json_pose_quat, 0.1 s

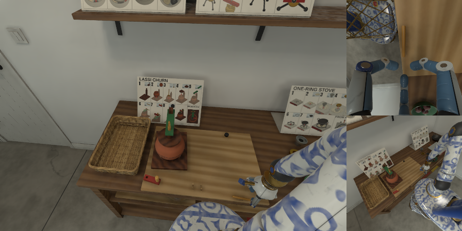R 300 -175 71, 1 0 -100, 81 -58 1, 28, tips 0 -22 133, 19 11 133, -19 11 132. Base. Camera 21 159 826, 70 7 -71, 9 -100 0
{"arm": {"position": [0.300, -0.175, 0.071], "rotation": [0.002, 0.889, 0.458, 0.005], "gripper": 0.028, "thumb": [0.000, -0.022, 0.133], "index": [0.019, 0.011, 0.133], "middle": [-0.019, 0.011, 0.132]}, "base": [0.000, 0.000, 0.000]}

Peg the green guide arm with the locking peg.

{"arm": {"position": [0.301, -0.171, 0.050], "rotation": [0.001, 0.889, 0.458, 0.001], "gripper": 0.027}}
